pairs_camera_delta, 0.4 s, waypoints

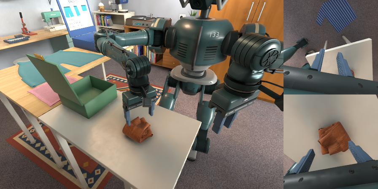R -7 86 569, 2 82 57, -87 30 -40, 90. L 223 86 410, 2 82 58, -89 28 -37, 33. Base. Camera 482, -1 -82 -58

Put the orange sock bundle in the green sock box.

R: position x=-6 y=+5 z=-6 rotation rx=+0.2 ry=+27.2 rz=+19.2 grip=+20 | L: position x=+0 y=+0 z=+0 | base forward=+0 left=+0 turn_left=+0.0
